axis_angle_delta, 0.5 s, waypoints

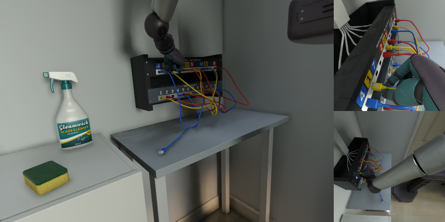R 600 142 1045, 70 -9 -71, -12 -99 0, 0, tips 14 41 125, 16 56 127, 7 44 73, -10 40 65, -21 39 59. Base. Camera -40 586 1031, 82 -53 -20, -56 -83 -8

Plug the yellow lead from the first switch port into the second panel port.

position: 2.1 0.4 0.5; rotation: 0.22 -0.56 0.80 0.1; thumb: 0.3 2.7 -1.3; index: 0.6 -3.1 -1.5; middle: 0.0 0.0 -0.6; ring: 0.0 0.0 -0.6; little: 0.0 0.0 -0.5
base: -0.1 0.0 0.0
